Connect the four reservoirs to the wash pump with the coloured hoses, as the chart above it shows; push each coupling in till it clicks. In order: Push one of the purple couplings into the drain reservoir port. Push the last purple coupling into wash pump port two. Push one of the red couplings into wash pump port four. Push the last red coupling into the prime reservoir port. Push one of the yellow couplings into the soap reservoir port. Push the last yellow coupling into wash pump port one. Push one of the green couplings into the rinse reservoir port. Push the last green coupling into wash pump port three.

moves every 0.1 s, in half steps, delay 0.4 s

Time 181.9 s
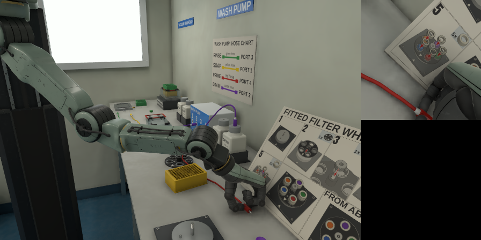C516 R546616402509599486596496529000t522542628i525569629m508553579r486549572e434556430

R492424510508504497500t501503499i500496498r500501498
R487408513512508497500r500501499
R483400518521512496500t501506497i501494497
R480398520529514493500t501507497i501493497
R478398521533518493500t501509496i501492496
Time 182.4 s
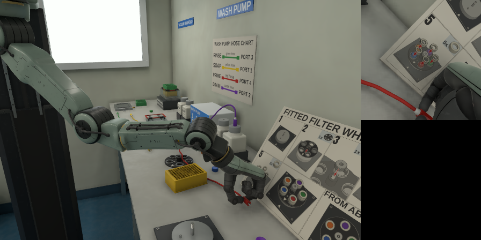C516 R544606403509599488596494527001t522541628i524569630m508554576r486551568e432558430

R477398524536520493500t502510496i502491496
R477400527536518493500t502511495i502491495
R477404534535518492500
R478410543537520491500t502511495i502489495
R478418555537520491500
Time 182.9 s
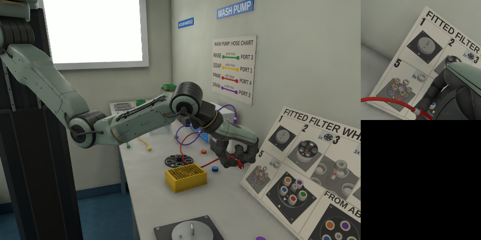C516 R540581409515598509598484512001t522541628i524569630m508554576r486551568e429560429

R477428567537518491500
R477440579538518492500
R480454587538518492500
R482466595535518492500
R483474599535518492500
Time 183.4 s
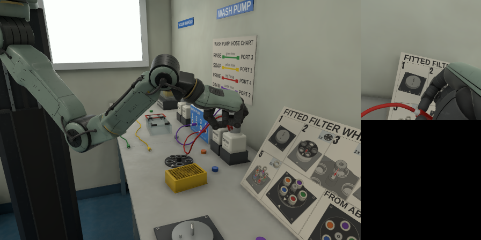C516 R534556423529589536596474487000t522542628i526568630m508554576r486551568e426564430

R483482603537518491500
R486486604536518489500
R491490604534518490500
R498492604535520492500t502509496i500491495
R508494604535520492500t503511496i501490495
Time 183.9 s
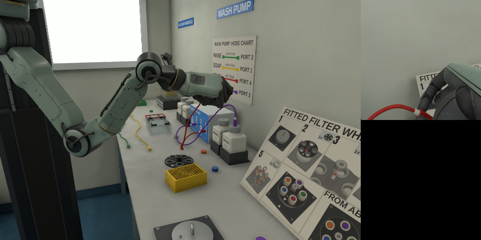C516 R530545449544570556589476461000t522542628i526568630m508554576r486551568e418573442

R515498605534518490500i502489494
R526502602536518489500t502508497i501493496
R536510596536520489500t502509496i501491495
R542522587534520490500t502508497i500492496
R543534577531518492500t502510496i502491495
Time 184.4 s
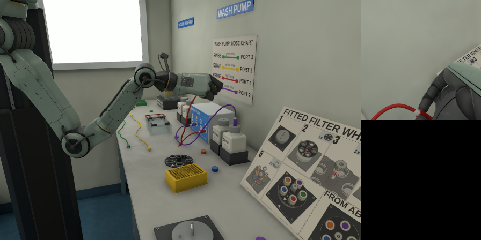C516 R530541478561545565578485439000t522541628i525568630m508554576r486551568e408581457

R540554562526514493500t502511495i502490494
R536572546522512493500i502489494
R530582528514508496500
R523580514506504498500t503511495
R515564505
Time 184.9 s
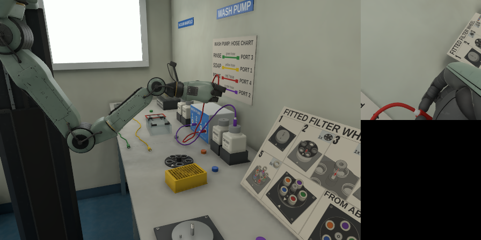C516 R542548504575517563564501423001t522542628i525568630m508554576r486551568e405582471

R510540501t501512495
R504520500
hold
hold
Rt502509496i502491496
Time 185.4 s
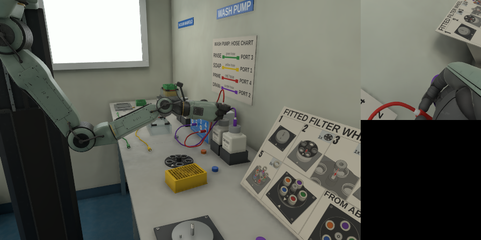C516 R548564508578511562562504421001t523541628i524568630m508554576r486551568e404582473

Rt502505498i501495498
hold
Ri501494497
hold
hold
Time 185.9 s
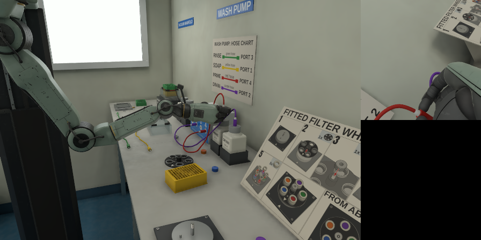C516 R548566508578512561561505421000t521542628i525569631m508554576r486551568e404582473

hold
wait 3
R502506499506500501500
R503514498509500503500
R503518498509500503500
R503518498508500502500
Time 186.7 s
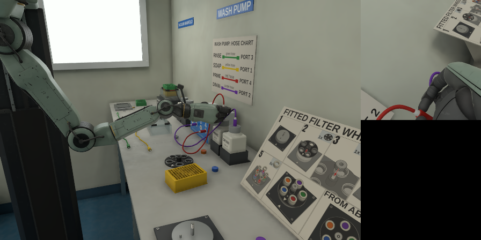C516 R548566508578512561561505421001t521541628i525569631m508554576r486551568e404582473

R502516499t502506498
R499514498t502508497i501492496
R500512500t502509496
R500512500t502510496i502490495
R500508500t502511495i502489494
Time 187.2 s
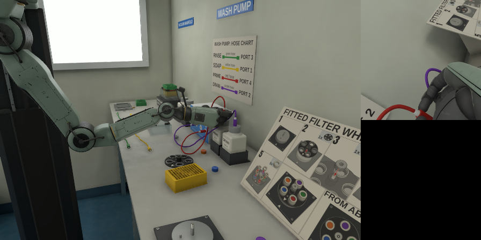C516 R549570508578509562561511422001t521541628i525569631m508554576r486551568e404582473

R500508500t502512495i502488494
R500508500
hold
hold
hold
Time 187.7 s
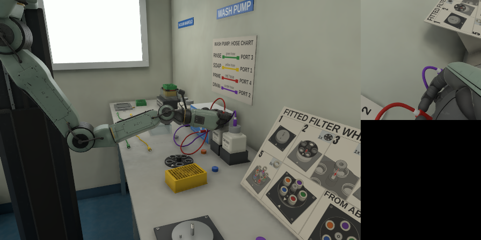C516 R549572508578509562561511422000t522541628i525568631m508554576r486551568e404583473

Rt502515493i503486492
Rt503520490i504482489
Rt503521489i503481488
R503506501
R503510501
R501514502
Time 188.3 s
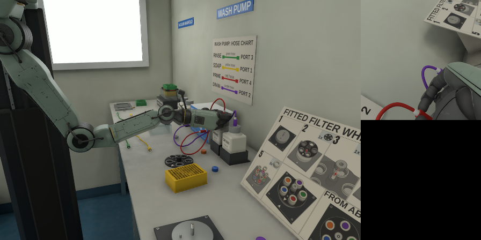C516 R549572508578509562561511422000t522542628i526568631m508554576r486551568e404583473

R499520503
R499526503
R499532503
R499536506
hold
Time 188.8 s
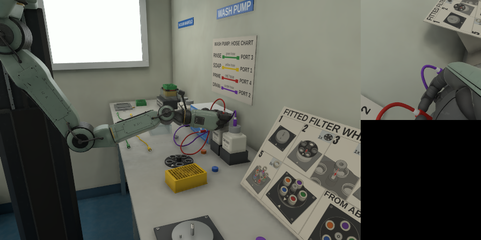C516 R549573508578508562561511422000t522542628i525568631m508554576r486551568e404583473

hold
R500526504
hold
hold
hold
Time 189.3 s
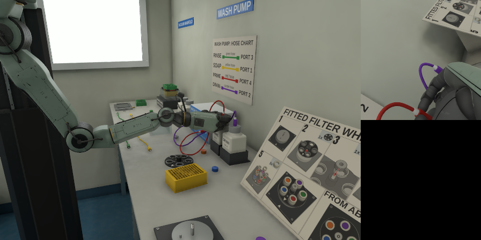C516 R548574508578508562561510422000t523542628i525568631m508554576r486551568e403583473

R501518502
R501512502501500502500
R500504500
R500500500502500499500
R499498498t502514493i502487492m500499503r500499502
Rt501502498i500500497m500499507r500497507
Rt501493501i499509499m500497510r500498508
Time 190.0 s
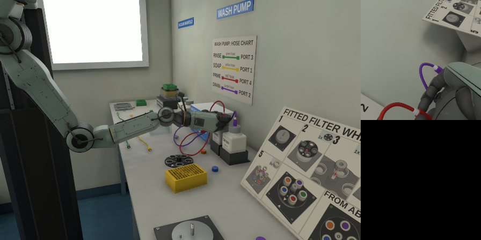C516 R548574508578509562562510422000t523542628i525568631m508554576r486551568e403583473

Rt500492502i498510500m500499509r500499507
R501500497500500500500t501492502i498509501m499500507r500500509
Rt500497500i498506500m499502505r500500508
Rt500500499i498503500r500500506
Rm500501503
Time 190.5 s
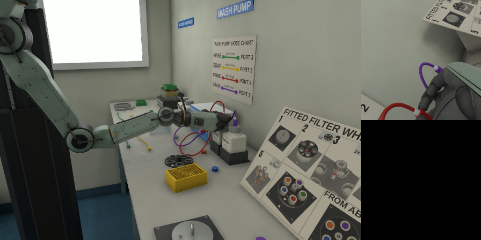C516 R548574508578508562562510422004t522539628i525573630m508551584r486549575e403583472

R496502498
R490500492i499499500r500500499
R478496484r500500498
R463490476497500499500i499498500m500500499r500500497
R449486469491496501500
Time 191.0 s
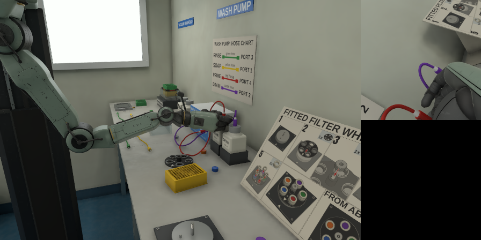C516 R548574507578509562561510422013t522535629i523580630m508553590r486548583e402583472

R442482469482490502500i500498500r500500498
R444484476475486502500m500500499
R453486483471482502500
R456488488469480503500
R455488489464480504500
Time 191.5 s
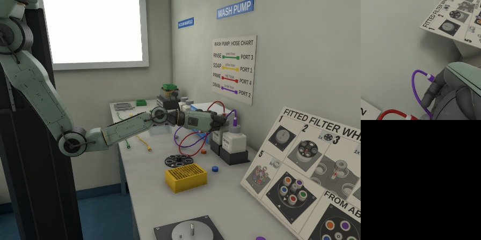C516 R538572501576512563563507423012t522535629i523579631m508553590r486549581e392587468

R452488488463478505500
R450492489458476505500
R444494491451474505500
R439496494448470507500
R436500496446468509500
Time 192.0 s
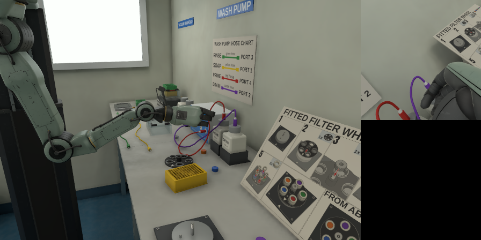C516 R526569498566532568574490433011t522535629i523578631m508553589r486549580e386589464

R435504499443468508500
R436508501443470508500
R436510503446470509500
R435512506446470509500
R438512507449472509500
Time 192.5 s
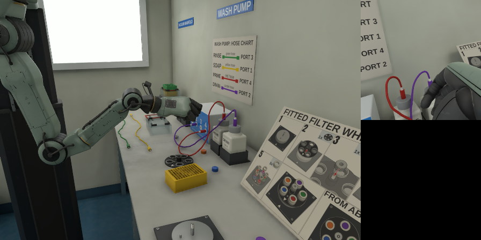C516 R509570495547566559588471463011t522535629i523578631m508553589r486549580e383590462

R441512505455476508500
R447510503464480507500
R461508502477488505500
R477506501489494505500
R491504501
